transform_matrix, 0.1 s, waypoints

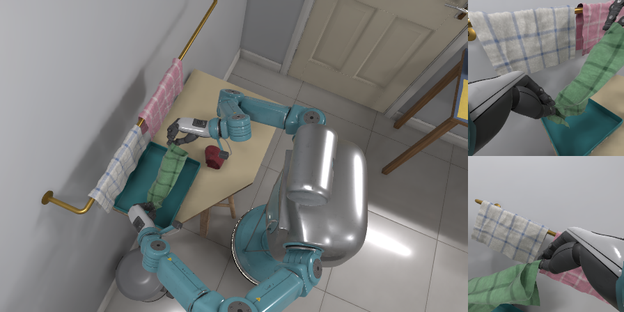R 529 -65 1206, 59 27 -76, 81 -23 54, 0, tips 14 41 125, 21 50 126, 3 47 126. L 569 121 1085, -8 -55 -83, -91 38 -17, 0, tips 14 -36 126, 22 -48 125, 4 -48 126. Base. Camera 362 396 2213, -3 -41 -91, -98 -14 10
right matrix: 0.031 0.810 0.585 0.529 0.934 -0.232 0.271 -0.065 0.356 0.538 -0.764 1.206; gripper: 0.000; thumb: 0.014 0.041 0.125; index: 0.021 0.050 0.126; middle: 0.003 0.047 0.126
left matrix: -0.414 -0.907 -0.076 0.569 -0.738 0.384 -0.555 0.121 0.532 -0.174 -0.829 1.085; gripper: 0.000; thumb: 0.014 -0.036 0.126; index: 0.022 -0.048 0.125; middle: 0.004 -0.048 0.126
base: 0.000 0.000 0.000

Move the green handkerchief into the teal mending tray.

right matrix: 0.029 0.812 0.583 0.529 0.937 -0.226 0.267 -0.065 0.349 0.539 -0.767 1.208; gripper: 0.001; thumb: 0.016 0.054 0.120; index: 0.020 0.041 0.122; middle: 0.004 0.042 0.123
left matrix: -0.419 -0.905 -0.069 0.569 -0.739 0.384 -0.553 0.121 0.527 -0.181 -0.830 1.084; thumb: 0.016 -0.046 0.122; index: 0.021 -0.043 0.123; middle: 0.005 -0.045 0.124
